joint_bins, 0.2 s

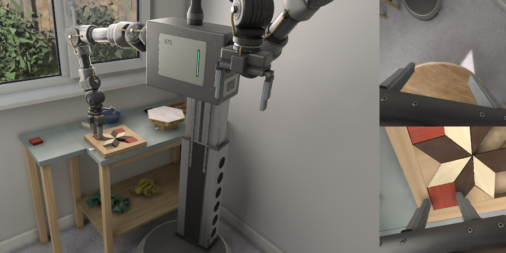R joints 33 87 -120 110 -3 -23 110, 90 -544 45, 0 0 -100, 29 96 0, 54. L joints -25 143 36 99 -79 45 131, 466 404 603, 0 0 -100, 0 100 0, 110. Torso joints 895. Base. Camera 1190 710 892, -77 -47 -43, -55 83 6

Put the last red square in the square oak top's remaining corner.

138 138 139 124 106 141 128 154 128 128 128 128 128 128 128 255 128 128 128 128
